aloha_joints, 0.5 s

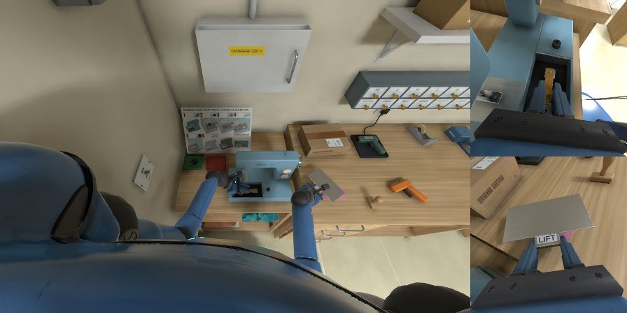R joints -5 -8 93 -44 -56 -116, 506 -302 922, 56 -52 -65, -68 -73 0, 44. L joints -2 -2 78 50 -68 91, 449 44 870, 19 -72 -67, -97 -26 0, 17. Torso joints 832. Base. Head 15 57. Camera 98 18 1744, 52 14 -84, 25 -97 0
[-0.035, -0.029, 1.355, 0.872, -1.187, 1.584, 0.18, -0.096, -0.133, 1.616, -0.761, -0.972, -2.020, 0.46, 0.832, 0.000, 0.000, 0.000, 0.256, 1.002]

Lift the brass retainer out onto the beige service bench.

[-0.048, -0.057, 1.456, 0.849, -1.225, 1.652, 0.00, -0.097, -0.134, 1.617, -0.765, -0.971, -2.017, 0.36, 0.832, 0.000, 0.000, 0.000, 0.254, 1.001]
